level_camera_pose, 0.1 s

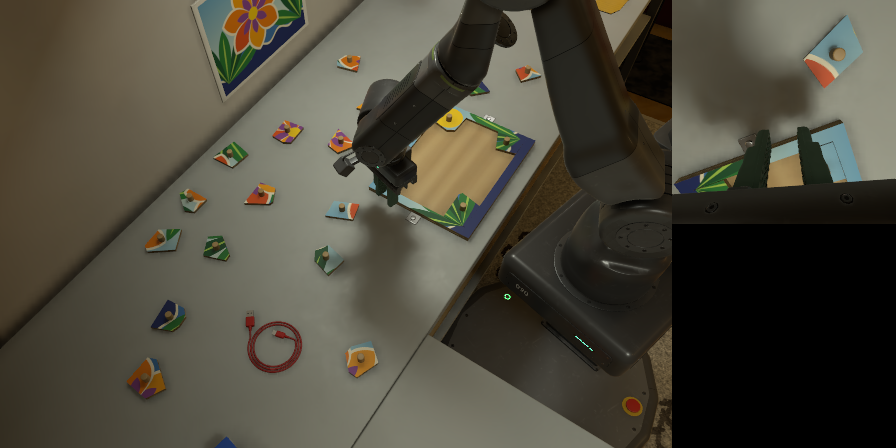R 30 877 642, 0 100 0, -60 0 80, 24. Base. Camera 937, -6 83 55, 100 8 0
R508719411500600500440500580024 B500500500

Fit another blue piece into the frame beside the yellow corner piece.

R495719411500600501438499579024
